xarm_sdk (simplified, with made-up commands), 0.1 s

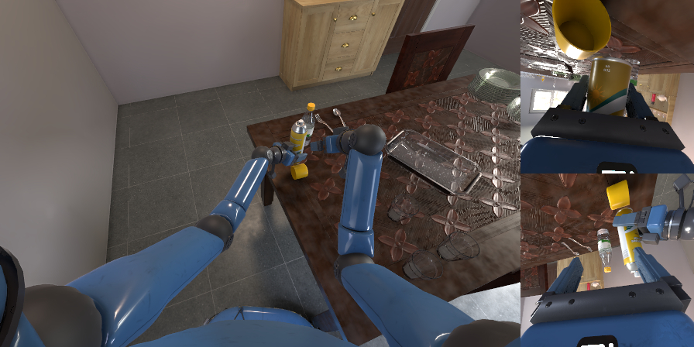R 648 -187 244, 66 16 -73, -23 97 0, 94. L 747 -104 99, 62 -62 -49, 71 70 0, 64. Camera 105 5 772, 61 4 -79, 7 -100 0
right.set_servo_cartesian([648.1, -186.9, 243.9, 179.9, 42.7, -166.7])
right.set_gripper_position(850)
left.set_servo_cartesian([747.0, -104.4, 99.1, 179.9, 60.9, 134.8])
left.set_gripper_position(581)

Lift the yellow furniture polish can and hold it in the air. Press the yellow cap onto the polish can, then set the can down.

right.set_servo_cartesian([648.5, -185.9, 241.6, 179.1, 41.8, -168.3])
left.set_servo_cartesian([748.0, -100.5, 100.7, 180.0, 60.9, 134.9])
left.set_gripper_position(495)
